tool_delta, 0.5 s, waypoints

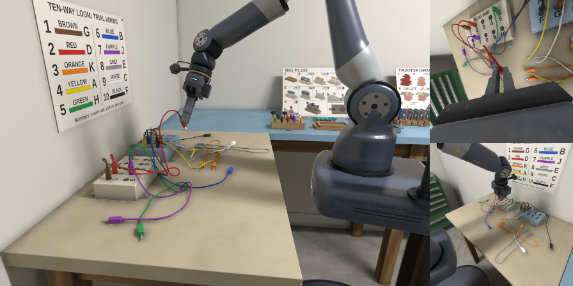R -86 180 761, -30 90 -31, 5 33 94, 11. Base. Camera 349, 0 32 95, 100 1 0

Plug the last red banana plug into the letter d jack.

R625662490469553489489
